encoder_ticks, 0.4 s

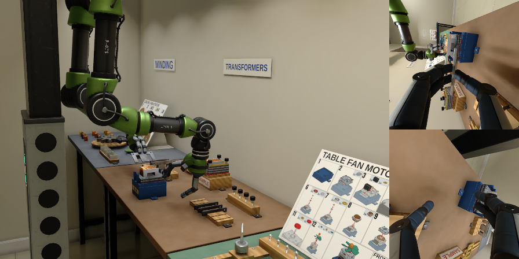R joints 4 -13 95 2 -85 -131, 308 -163 907, -42 54 -73, -43 59 68, 78, tips 0 -48 146, 12 47 147, -12 47 147. L joints 35 -15 91 26 -96 -127, 292 177 947, -1 -96 -29, -1 29 -96, 0, tips 0 7 144, 12 -8 146, -12 -8 146. Torso joints 833. Base. Camera -216 -1375 1340, 43 88 -17, 90 -44 2
2093,1906,3131,2066,1079,554,78,0,-48,146,12,47,147,-12,47,147,2448,1876,3079,2347,958,600,0,0,7,144,12,-8,146,-12,-8,146,833,0,0,2048

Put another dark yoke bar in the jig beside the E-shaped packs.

1926,1930,3122,1736,1190,362,105,0,-62,145,12,61,147,-12,61,147,2446,1906,2843,2511,987,498,0,0,-22,125,12,18,132,-12,17,132,833,0,0,2048
